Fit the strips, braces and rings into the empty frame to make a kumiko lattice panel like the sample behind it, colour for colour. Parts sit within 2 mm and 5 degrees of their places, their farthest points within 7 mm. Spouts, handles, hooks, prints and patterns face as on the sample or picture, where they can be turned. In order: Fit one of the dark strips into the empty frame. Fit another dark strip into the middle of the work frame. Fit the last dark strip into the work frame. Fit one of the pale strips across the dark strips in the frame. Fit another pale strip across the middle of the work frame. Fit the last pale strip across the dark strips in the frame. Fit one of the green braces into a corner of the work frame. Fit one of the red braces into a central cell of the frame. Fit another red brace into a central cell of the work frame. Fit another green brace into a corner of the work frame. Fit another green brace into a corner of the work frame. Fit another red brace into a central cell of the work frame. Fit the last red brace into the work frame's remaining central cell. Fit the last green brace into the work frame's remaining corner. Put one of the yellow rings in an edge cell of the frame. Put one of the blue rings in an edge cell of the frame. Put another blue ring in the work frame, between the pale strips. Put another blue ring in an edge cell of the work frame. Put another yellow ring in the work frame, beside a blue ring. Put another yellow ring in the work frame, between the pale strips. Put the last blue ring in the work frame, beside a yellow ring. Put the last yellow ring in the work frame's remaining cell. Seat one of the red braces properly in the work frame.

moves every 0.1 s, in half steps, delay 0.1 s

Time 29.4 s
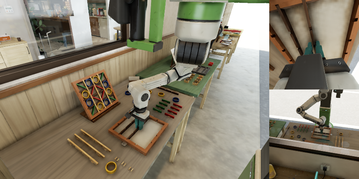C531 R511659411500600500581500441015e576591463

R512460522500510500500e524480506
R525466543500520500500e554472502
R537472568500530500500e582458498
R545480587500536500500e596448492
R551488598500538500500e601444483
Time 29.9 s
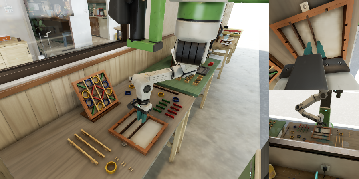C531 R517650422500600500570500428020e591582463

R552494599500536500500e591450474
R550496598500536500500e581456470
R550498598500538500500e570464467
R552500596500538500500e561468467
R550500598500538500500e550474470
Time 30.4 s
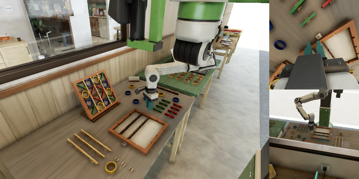C531 R531648448500600500541500409020e612570455

R550500598500536500500e539480474
R550500598500536500500e531486477
R550500598501538499500e524490481
R552500596501538499500e515494487
R552500596500538500500e511496491
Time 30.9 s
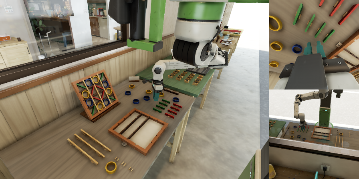C531 R544648474500600500507500400020e620567450

R550500598501536501500e506496497
R551498598501536501500e497498503
R551500598501538499500e492500509
R550502598501538499500e486500514
R549504596500536500500e481504517
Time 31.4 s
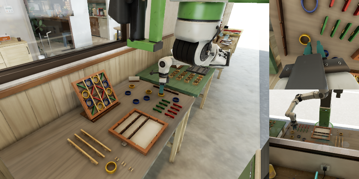C531 R558648500500600500473500404020e619566451

R549508594500536500500e475508520
R545514587501536499500
R534518566501532499500
R524518545503524500500
R510518524503512500500
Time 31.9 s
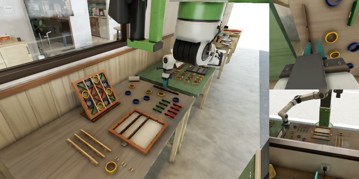C531 R569652522500600499444499417020e612568457

R503514508
R500508500500500500500
hold
hold
R499510499
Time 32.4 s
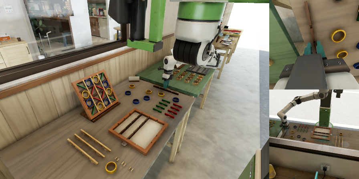C531 R570654524500600500441500419020e611570457

R500518500
R500522500
R500520500
R499518499
R501516499
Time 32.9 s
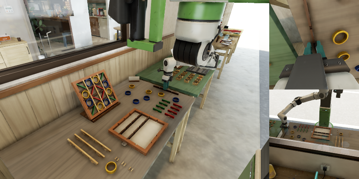C531 R570659524500600500441500419020e609572457

hold
R500502500
hold
R500500500500500500480
hold
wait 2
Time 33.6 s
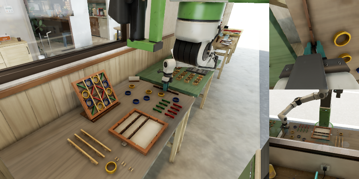C531 R570661524500600500441500419020e609573457

hold
hold
hold
hold
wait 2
R500474500
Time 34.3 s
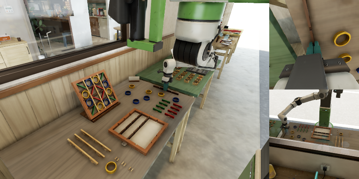C531 R570661524500600500441500419006e609573457

R498448496
R492446479500490500500
R482460458500480500500
R474472431500472500500
R467476413500468500500e536492468
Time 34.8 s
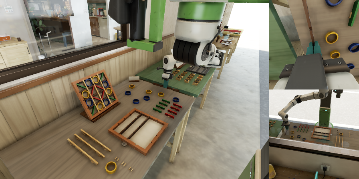C531 R567650515500600501452501412006e617566454

R462486403497466500500
R462494403497466500500
R462498403499466499500
R462498403500466500500
R461500402499466501500e514502483
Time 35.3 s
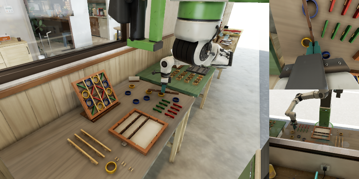C531 R557648490500600501482501402006e623565447

R462500403499466501500e510504487
R462500403499464499500e501506496
R464500405499464499500
R461500405499466501500
R461500405499466501500
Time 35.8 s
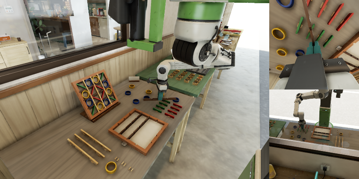C531 R547648464500600500514500401006e624566446

R462500403500466500500e482514513
R462498403500466500500e476520516
R462498403500466500500e468524522
R464500405499466499500e460528528
R464500405499466499500e450536530
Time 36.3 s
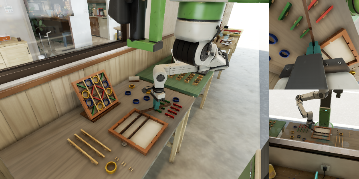C531 R538648441500600501542501409006e619569449

R464500405500466500500e438544530
R462502403500466500500e429552529
R462504403499466499500e417560523
R464508408499466499500e411564515
R465514415500466500500e412564508
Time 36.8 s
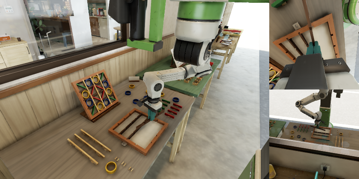C531 R527649413500600500570500429006e597585457

R473518433499472501500
R482520452499478501500
R491520478500488500500
R498516493
R500508500
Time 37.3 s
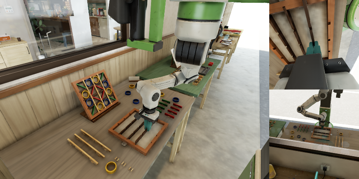C531 R523653402500600500581500441006e585593458

hold
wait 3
R500500500
R500504500
R500508500
R500510500
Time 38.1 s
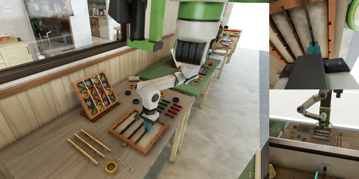C531 R523655402500600500581500441006e585593457

R501512501
R501514501e506504494
R501516501
R500516500
R500516500
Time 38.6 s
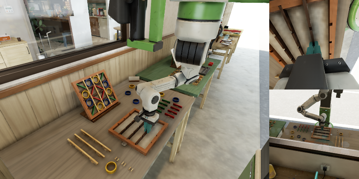C531 R523657402500600500581500441006e586594457

R500514500
R500512500
R500510500
hold
hold
R500504500500500500510
R500500500500500500509
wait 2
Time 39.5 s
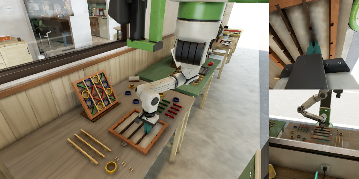C531 R523659402500600500581500441006e585594457

hold
hold
hold
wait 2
R500496500
R500480500
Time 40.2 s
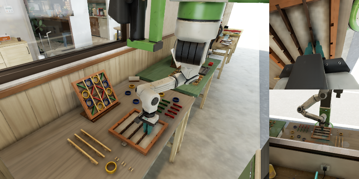C531 R523659402500600500581500441015e585594457

R499462499500498500505e499498504
R489460497500490500500
R476466494500478500500e445496525
R459474488500470500500e410492536
R449480484500464500500
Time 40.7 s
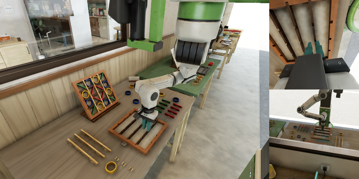C531 R519651401500600500587500450020e575593462

R444488483500462500500
R443492482500462500500
R443496484500464500500e424508499
R443500484500464500500e429504496
R444500483500462500500e429500496
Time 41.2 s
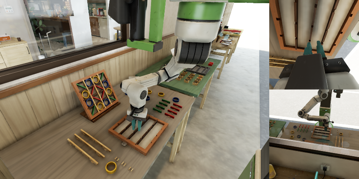C531 R504648397500600500598500482020e552594463

R443500482499462501500
R444500483499464501500
R443500484501464501500
R443500484501462501500e433490492
R443500484500462500500
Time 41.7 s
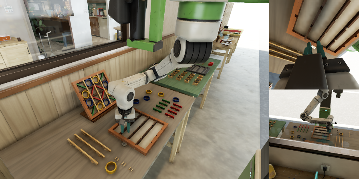C531 R489648393500600500599500517020e533592461

R444498486500462500500
R443498484499464501500
R444500483499464501500
R444500483500462500500e444484483
R444502483500462500500e447486480
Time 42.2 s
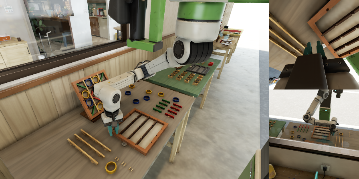C531 R475648389500600500589500547020e520588459

R444504483500464500500e450484480
R444508486500464500500
R450512486499464501500
R462516488499468501500
R473518494501476501500
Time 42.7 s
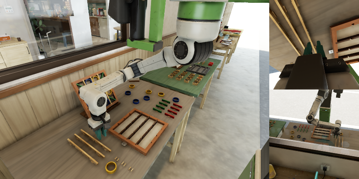C531 R460651384500600500565500576020e504583452

R486518498501488501500
R496514499
R501508499
hold
hold
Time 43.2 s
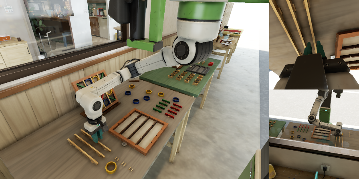C531 R457654383500600500559500581020e503583451

hold
R500508503
R500518503
R501526501
R500526500e508518494
R500522500
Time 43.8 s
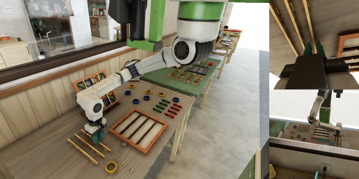C531 R457658384500600501559500581020e504585450

R500518500
R500510500
hold
hold
R500498500500500500480
R500500500
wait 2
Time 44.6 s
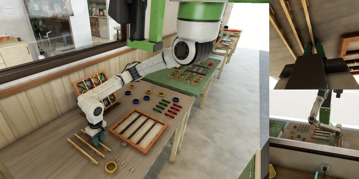C531 R457662384500600500559500581020e505587450

hold
hold
hold
hold
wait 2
R500472500
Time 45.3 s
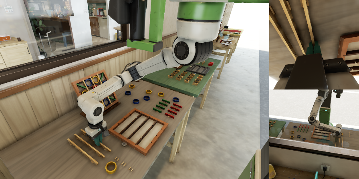C531 R457662384500600500559500581006e505587450

R504448501
R523448505
R544462509
R571470515e543496536
R590476519e560500541
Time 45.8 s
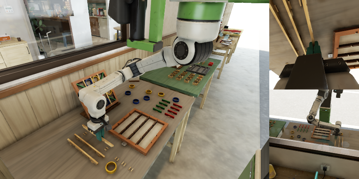C531 R463651385499600500559500581006e509582456

R600486520
R601494522
R601500522
R600504523e572496535
R595510522e574498529
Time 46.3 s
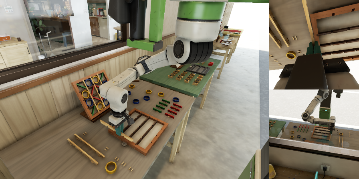C531 R487649390499600500559500581006e523581465

R590514519e570496525
R571518515
R548520510
R524518504
R507516501
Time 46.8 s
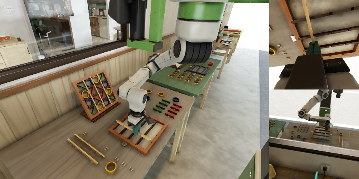C531 R508653395499600500559500581006e539580471

hold
R500502500
hold
hold
R500500500
R500502500
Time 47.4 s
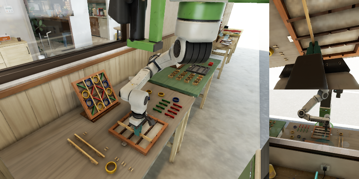C531 R509655395500600500559500581006e539580470

R497504500
R499506499
R500508500
R500510500
R500512500
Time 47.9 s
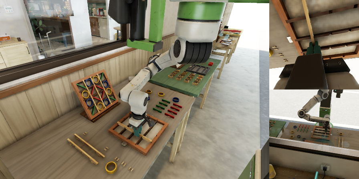C531 R508657395500600500559500581006e539581470

R500512500
R500514500499500499500e508508497
R500516500
R500518500
R500500500500500500500
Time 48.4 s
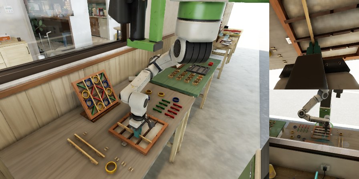C531 R508659395500600500559500581006e540582470

R500494500500500500500
hold
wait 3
R500498500500500500510
R500498500499500499506
hold
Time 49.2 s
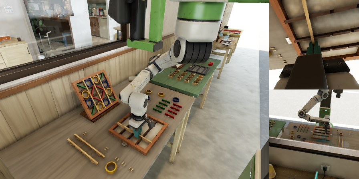C531 R508659395500600500559500581006e540582470

hold
hold
R500500500
R500500500500500500503
hold
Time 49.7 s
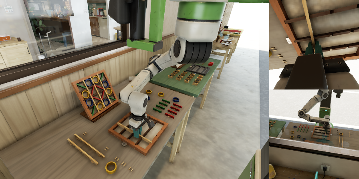C531 R508659395500600500559500581012e540581470

hold
R500490500
R500476500
R500476500
R500486500
R501494499
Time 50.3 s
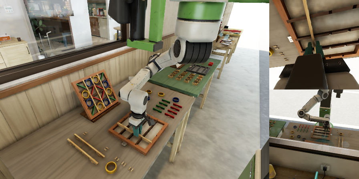C531 R508655395500600500559500581015e539580471

R500496500500500500485
R483498512e503496503
R464498526e499486507
R465498525e496484507
Re499492504
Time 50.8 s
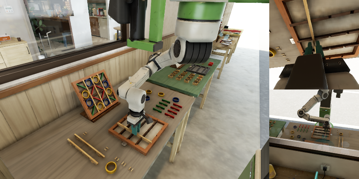C531 R504654399500600500559500581008e539577472

R497500503
hold
R500500500
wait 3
R500502500
R500508500
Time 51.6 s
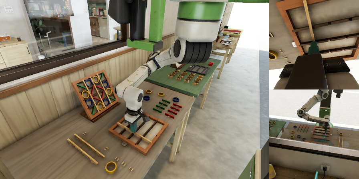C531 R503654399500600500559500581000e539577472

R500510500
R500510500
R500512500
R501514499
hold
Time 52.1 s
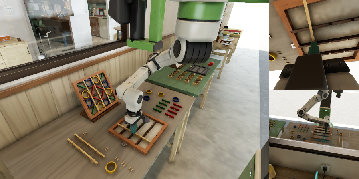C531 R503657399500600500559500581000e539578472

R500508500
hold
hold
R500492500
R497478497
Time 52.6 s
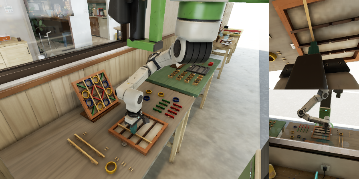C531 R503656399500600500559500581000e539578472

R480468489e480498495
R456466480e459508485
R430472466e431514473
R408480457500500500520e413516461
R401486453e410516453
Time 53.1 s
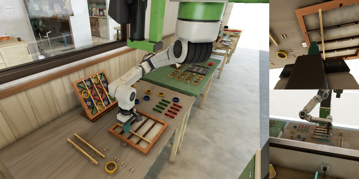C531 R488649393500600500559500581000e525580466

R401494453e414514448
R400500454e418510447
R400504454e422506443
R403508454e428504442
R410512458e436504442
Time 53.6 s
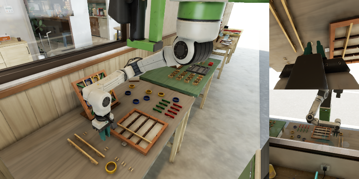C531 R465649382501600500559500581020e507582455

R430516466
R453518477
R476518491
R491516497
R499508501
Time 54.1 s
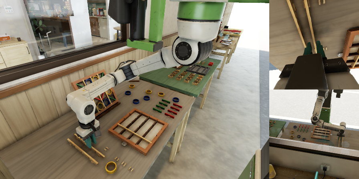C531 R451653375501600500559500581020e495583444

hold
hold
hold
R501510501
R501522501
R501528501
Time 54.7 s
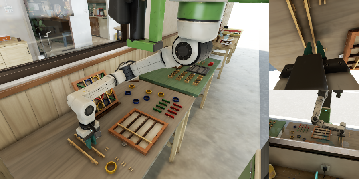C531 R451655375500600500559500581020e496584443

R500526500
R500522500
R500518500
R500510500
hold
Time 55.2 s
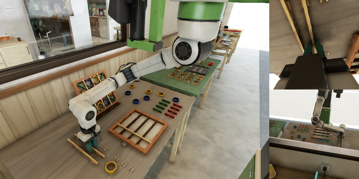C531 R451662375500600500559500581020e497586442

hold
R500498500500500500480
R500500500
hold
hold
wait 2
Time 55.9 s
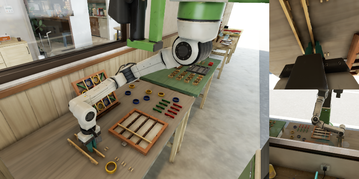C531 R451662375500600500559500581009e497586442

hold
hold
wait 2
R500474500e500494506
R504450501e499486513
R520448511e508482524
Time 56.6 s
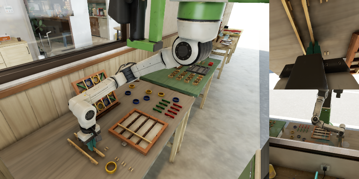C531 R451658375500600500559500581006e497586443

R540460519e522486535
R564470531e542492546
R582476539e556494554
R590486542e565494556
R592494543e569494552
